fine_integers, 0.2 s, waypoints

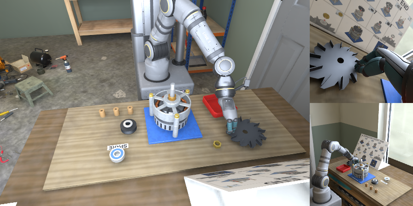R 549 187 35, 15 17 -97, 94 -32 9, 0, tips 13 36 103, 20 43 106, 5 43 104. Base. Camera 913 -127 527, -74 10 -67, 14 99 -1
54851,18687,3523,-24844,-18034,-3467,0,1286,3626,10347,2025,4319,10581,502,4350,10406,0,0,0

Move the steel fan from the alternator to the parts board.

54831,18642,2669,-24831,-18001,-3514,0,2041,7759,6961,1145,1573,8832,352,2281,8967,-11,-13,-5
